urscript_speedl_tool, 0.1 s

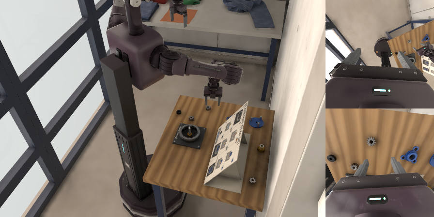R 215 1331 1450, 0 100 0, 99 0 -16, 67. L 30 947 1808, 0 100 0, 65 0 -76, 110. Base. Camera 1428, -5 68 73, 100 7 0

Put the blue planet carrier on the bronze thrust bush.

speedl(in_tool([0.019, 0.228, 0.023, -0.01, 0.01, -0.10]), a=5) # right
rq_move(85) # right
speedl(in_tool([0.000, 0.000, 0.000, 0.00, 0.00, 0.00]), a=5) # left
rq_move(0) # left
set_base([0.000, 0.000, 0.00])
